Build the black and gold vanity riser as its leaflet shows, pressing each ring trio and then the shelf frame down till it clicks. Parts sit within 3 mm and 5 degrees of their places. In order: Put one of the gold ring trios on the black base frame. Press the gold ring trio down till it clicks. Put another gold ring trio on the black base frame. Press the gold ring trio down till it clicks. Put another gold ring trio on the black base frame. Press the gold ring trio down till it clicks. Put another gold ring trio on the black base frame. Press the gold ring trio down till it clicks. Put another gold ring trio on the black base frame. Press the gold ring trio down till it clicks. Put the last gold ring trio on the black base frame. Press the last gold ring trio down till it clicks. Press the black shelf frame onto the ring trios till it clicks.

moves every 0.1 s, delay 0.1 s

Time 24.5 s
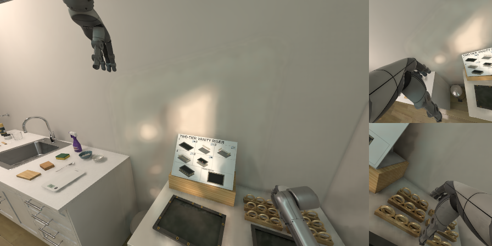C518 R621656384505599513534486593104t509490633i525612635m507613635r489613631e600644274 L436491372500600500521500402104t509510633i525388635m507387635r489387631e401491284 E488519

hold
hold
hold
hold
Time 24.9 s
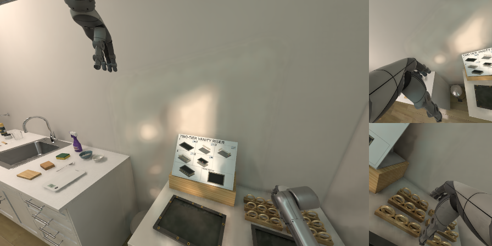C518 R622655384505599513534486593104t509490633i525612635m507613635r489613631e601644274 L436491372500600500521500402104t509510633i525388635m506387635r489387631e402491285 E488519

hold
hold
hold
E492510
